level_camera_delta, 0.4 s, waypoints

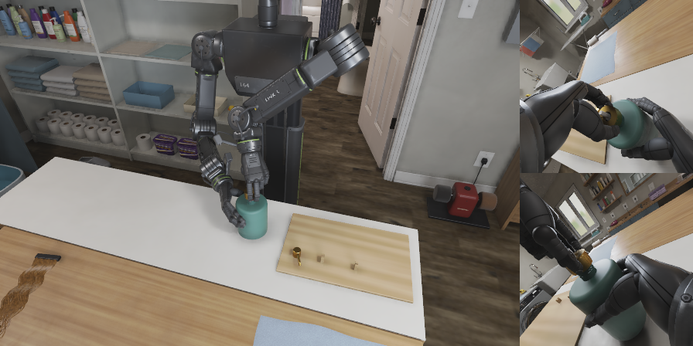R -36 676 691, 89 24 -39, -40 0 -91, 81, tips 12 -9 104, 17 93 103, 3 89 105, -10 90 103, -24 85 87. L -33 612 687, 0 100 0, -27 0 96, 29, tips 12 -16 104, 20 -57 105, 5 -58 104, -9 -36 47, -18 -35 43. Base. Camera 755, -1 62 79, 100 1 0

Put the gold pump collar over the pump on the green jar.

R500501499500500500491t500509502i500494501m500497501r500498500l500500500 L503507501501499500485t501483497i499506499m500505499r500501500l500500500
